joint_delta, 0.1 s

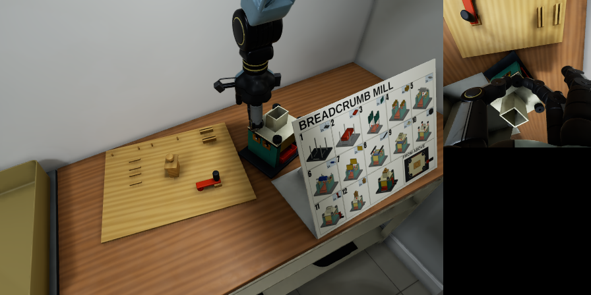R joints -8 38 -8 111 8 28 18, 694 12 146, 6 -2 -100, 92 -39 6, 18, tips 0 -22 175, 30 96 175, 0 20 177, -30 94 176. Torso joints 628. Base. Camera 220 311 653, 62 -25 -74, -45 -89 -8

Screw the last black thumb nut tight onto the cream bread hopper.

R476502472500525505571485t500526488i500499501m500460479r500500500 B500500500
